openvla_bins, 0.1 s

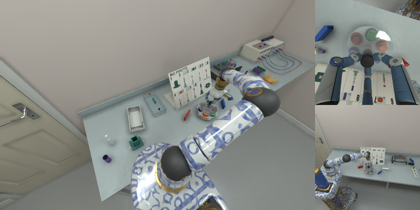R 384 -16 862, 1 62 78, -97 19 -14, 27, tips 0 -22 146, 19 11 146, -18 11 145. Base. Camera 1596, 0 -62 -78

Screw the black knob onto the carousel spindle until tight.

128 127 128 129 152 158 22 128 128 128 128 128 128 128 128 128 128 128 128
